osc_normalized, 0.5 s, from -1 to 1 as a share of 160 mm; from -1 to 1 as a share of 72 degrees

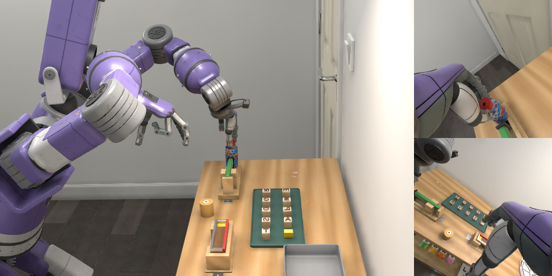R 355 -16 255, 0 0 -100, 100 0 0, 96, tips 15 -12 123, 24 105 124, 6 106 125, -10 40 66. L 505 290 113, 0 0 -100, -9 -100 0, 20, tips 16 -29 124, 24 -63 125, 6 -63 125, -11 -43 56. Base. Camera 614 -1277 796, -11 91 -39, 99 8 -8

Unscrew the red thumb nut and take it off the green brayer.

[0.000, 0.000, 0.000, 0.000, 0.000, 0.000, -1.00, 0.000, 0.000, 0.000, 0.000, 0.000, 0.000, 0.000, 0.000, 0.000, 0.000, 0.000, 0.000, 0.001, 0.000, -0.005, -0.001, -0.002, -0.102, 0.47, -0.018, 0.125, 0.033, 0.007, -0.069, 0.013, 0.002, -0.068, 0.022, 0.000, 0.000, 0.000, 0.000, 0.000, 0.000]
